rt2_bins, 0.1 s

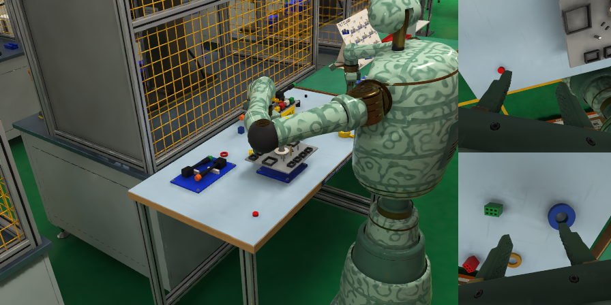R 441 -555 88, -1 1 -100, 49 -87 -1, 65. L 385 267 205, -2 1 -100, -50 -86 0, 62. Base. Camera -429 1456 990, 55 -68 -49, -80 -60 -7

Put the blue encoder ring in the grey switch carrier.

0 132 117 121 128 128 128 105 124 141 129 128 126 128 113 128 128 128
